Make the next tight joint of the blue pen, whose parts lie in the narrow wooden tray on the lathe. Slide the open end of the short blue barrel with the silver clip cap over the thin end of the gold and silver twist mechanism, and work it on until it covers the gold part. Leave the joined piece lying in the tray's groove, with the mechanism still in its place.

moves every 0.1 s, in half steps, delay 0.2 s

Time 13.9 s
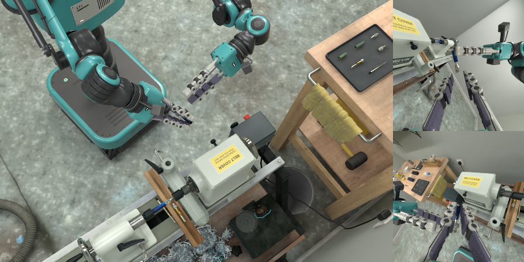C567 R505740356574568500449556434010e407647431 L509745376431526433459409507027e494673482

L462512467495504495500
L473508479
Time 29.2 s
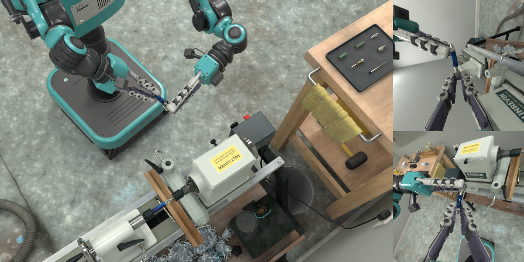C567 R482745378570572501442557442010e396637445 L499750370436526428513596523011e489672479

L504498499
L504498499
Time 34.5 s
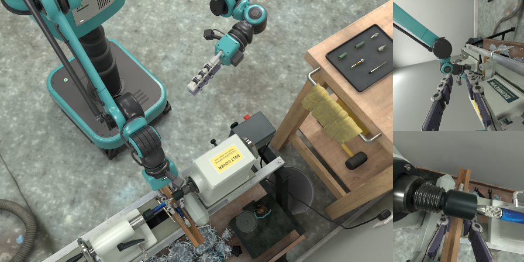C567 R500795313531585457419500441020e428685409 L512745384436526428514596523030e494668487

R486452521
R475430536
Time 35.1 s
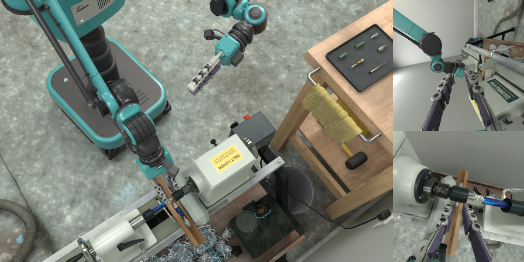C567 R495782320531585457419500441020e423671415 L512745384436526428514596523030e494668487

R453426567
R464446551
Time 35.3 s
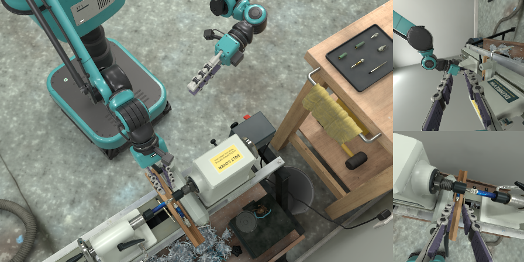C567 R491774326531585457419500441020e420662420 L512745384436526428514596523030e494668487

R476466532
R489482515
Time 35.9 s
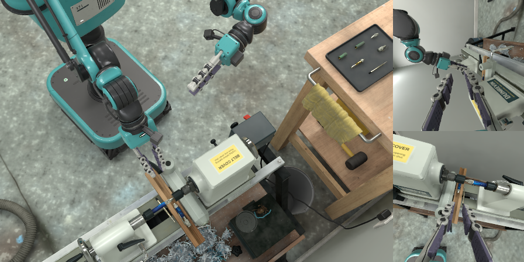C567 R486768332531585457419500441020e415655426 L513745384436526428514596523030e494668487

hold
hold
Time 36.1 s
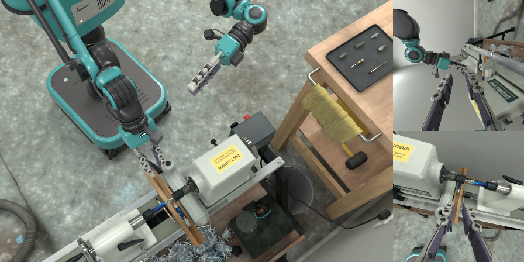C567 R486768332531585457419500441020e415655426 L512745384436526428514596523030e494668487

hold
hold
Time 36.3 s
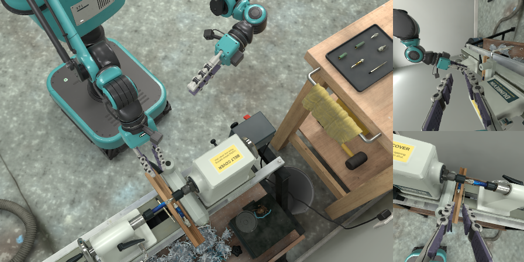C567 R486768332531585457419500441020e415655426 L512745384436526428514596523030e494668487

hold
hold
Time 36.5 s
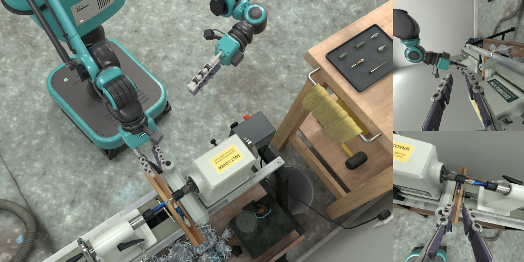C567 R486768332531585457419500441020e416655426 L512745384436526428514596523030e494668487

hold
hold
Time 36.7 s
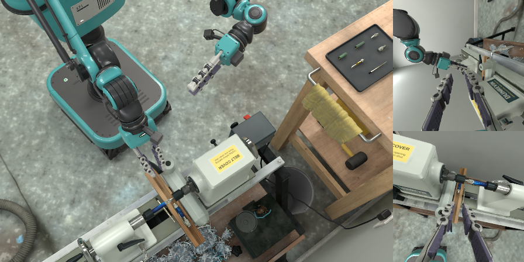C567 R486768332531585457419500441020e416655426 L512745384436526428514596523030e494668487

done
